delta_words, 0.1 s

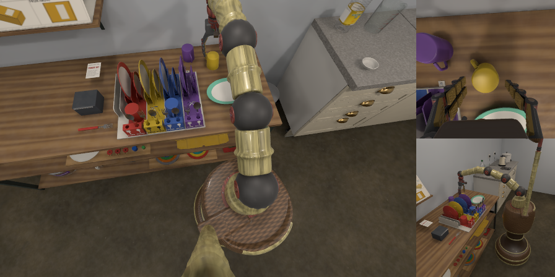R 32 728 879, 0 100 1, 99 0 14, 94. Base. Camera 838, 0 92 40, 100 0 0

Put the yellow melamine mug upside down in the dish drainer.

R left 1 down 1 away 2 tipaway 0
